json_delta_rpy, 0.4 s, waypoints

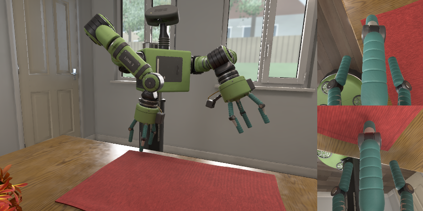R 426 -256 788, -14 -14 -98, 27 -96 10, 72. L 674 7 897, 45 23 -86, 75 -62 23, 72. Camera 1087 -477 1042, -90 40 -16, 40 92 2

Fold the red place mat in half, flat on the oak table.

{"right": {"position": {"x": 10.3, "y": 13.3, "z": -4.9}, "rotation": {"roll": -0.1, "pitch": -0.1, "yaw": 0.4}}, "left": {"position": {"x": 17.4, "y": 2.1, "z": -6.1}, "rotation": {"roll": 0.0, "pitch": -3.0, "yaw": 3.5}}}
